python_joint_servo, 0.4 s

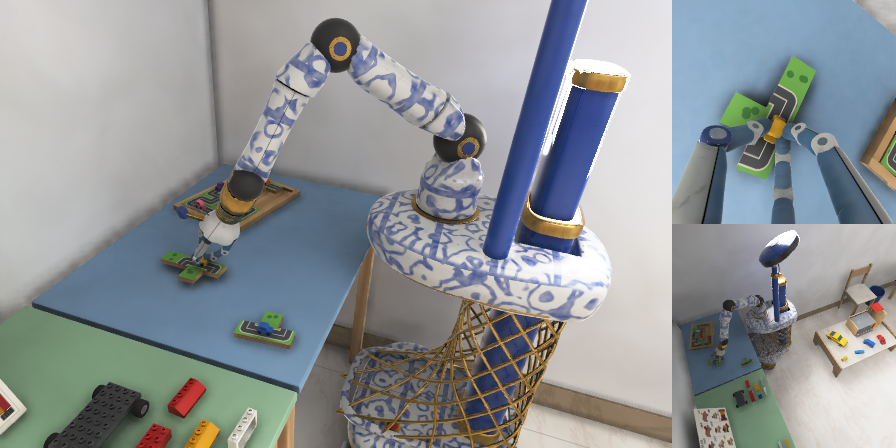R joints -26 51 5 103 90 -18 26, 582 224 781, 48 -1 -88, -4 -100 0, 7, tips 0 -24 146, 5 1 147, -5 1 147. Torso joints 533. Base. Camera 38 1006 1436, 23 -83 -51, -95 -31 7
arm.servo_j([-0.450, 0.896, 0.085, 1.794, 1.572, -0.308, 0.453])
arm.gripper.move(0.007)
arm.move_thumb(0.000, -0.024, 0.146)
arm.move_index(0.005, 0.001, 0.147)
arm.move_middle(-0.005, 0.001, 0.147)
torso.move(0.533)
base.move(0.000, 0.000, 0.000)

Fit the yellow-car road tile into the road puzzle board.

arm.servo_j([-0.332, 0.750, 0.155, 1.870, 1.717, -0.286, 0.159])
arm.gripper.move(0.019)
arm.move_thumb(0.000, -0.006, 0.138)
arm.move_index(-0.020, -0.012, 0.128)
arm.move_middle(0.019, -0.011, 0.128)
